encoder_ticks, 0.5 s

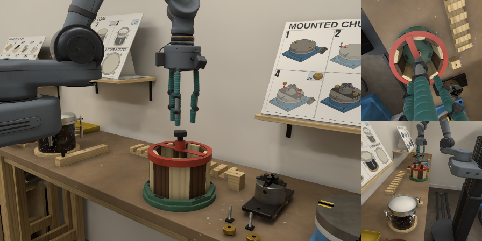R joints 31 -5 13 128 -12 45 -149, 439 -201 230, 0 0 -100, 94 35 0, 52. Torso joints 876. Base. Camera -251 -704 414, 79 58 -22, 59 -81 1
2401,1994,2197,3505,1917,2564,358,52,876,0,0,2048

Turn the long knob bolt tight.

2384,2018,2273,3544,1946,2435,472,28,876,0,0,2048
